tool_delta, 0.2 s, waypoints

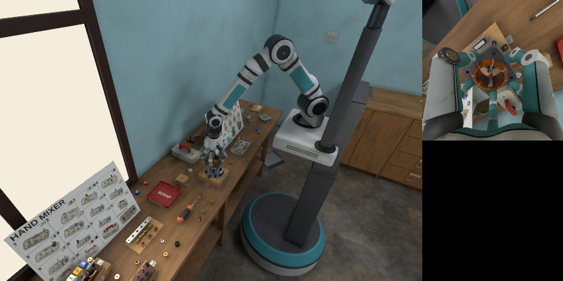R 24 816 926, 0 100 0, -86 0 50, 78, tips 0 -53 146, 45 -16 146, 25 37 146, -25 37 146, -45 -15 146. Base. Camera 958, 1 60 80, 100 -2 0

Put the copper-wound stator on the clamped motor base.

R500500501500500499485t500526494i467507488m503476494r498476494l532506489 B500500500
